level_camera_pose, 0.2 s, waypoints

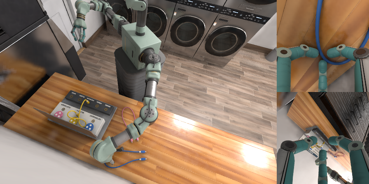R -424 653 875, -13 69 -71, 98 20 2, 29, tips 0 -22 147, 19 11 146, -20 11 147. L -122 867 70, 0 100 0, 68 0 -73, 21, tips 0 18 132, 16 -9 132, -16 -9 132. Base. Camera 866, 7 85 53, 100 -8 0
R394663469487569429598520502029t500500500i500500500m500500500 L469717267500600500568500427021t500500500i500500500m500500500 B500500500

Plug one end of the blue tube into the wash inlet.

R394663468487570430598520502028i501500500 L470717268500600499568500427014t500498500i496502501m504502501
